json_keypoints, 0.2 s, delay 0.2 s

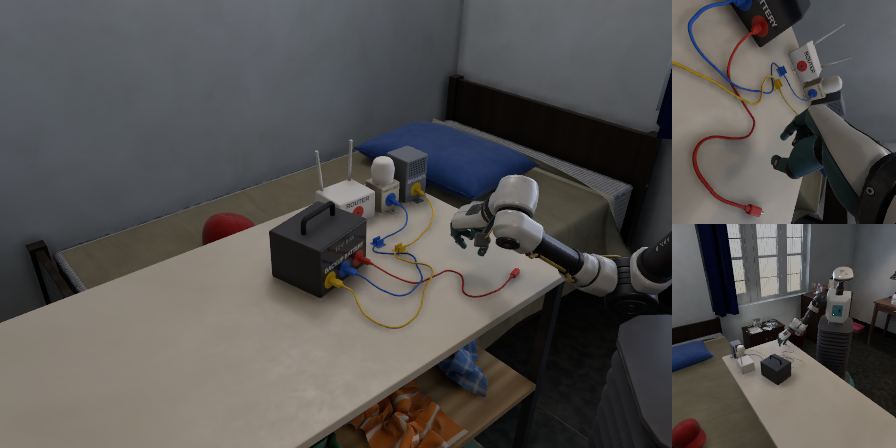R 403 -425 61, -18 -34 -92, 87 -50 1, 16, tips 15 25 125, 15 68 125, 7 43 74, -10 40 66, -21 39 60. Base. Camera 481 705 767, 17 -84 -51, -98 -19 -1
{"arm": {"points": [424.6, -384.7, 171.3, 387.2, -416.2, 60.3, 418.1, -434.0, 60.7], "thumb": [14.9, 25.2, 124.7], "index": [15.1, 68.3, 125.3], "middle": [6.5, 43.4, 74.3], "ring": [-9.7, 40.3, 65.9], "little": [-21.5, 39.0, 59.7]}, "base": [0.0, 0.0, 0.000]}

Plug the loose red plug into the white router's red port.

{"arm": {"points": [381.4, -361.5, 156.4, 334.3, -409.4, 55.3, 365.3, -426.7, 55.3], "thumb": [14.7, 25.0, 124.7], "index": [14.9, 68.6, 125.3], "middle": [5.7, 43.2, 74.0], "ring": [-9.9, 40.3, 65.5], "little": [-21.7, 39.3, 59.3]}, "base": [0.1, 0.1, 0.000]}
